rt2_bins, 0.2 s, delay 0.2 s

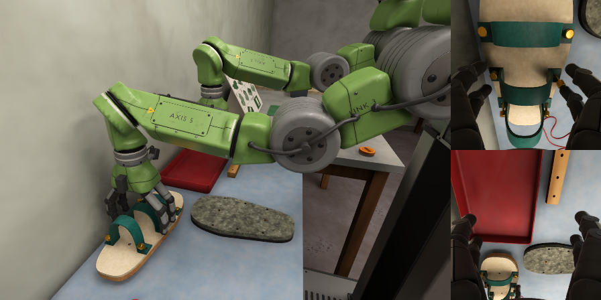R 494 -50 899, 0 0 -100, -100 -8 0, 126, tips 18 -74 146, 18 74 147, -18 74 147, -18 -75 146. L 565 225 836, 0 0 -100, -100 1 0, 105, tips 18 61 147, 18 -61 147, -18 -59 147, -18 60 147. Base. Camera 285 569 1224, 23 -85 -47, -96 -27 2

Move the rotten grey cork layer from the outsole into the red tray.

0 128 128 128 128 128 128 0 128 128 128 128 128 128 128 128 128 128 128 128 128 127 128 128 128 128 50 128 126 128 128 128 128 128 127 128 128 129 128 128 128 128
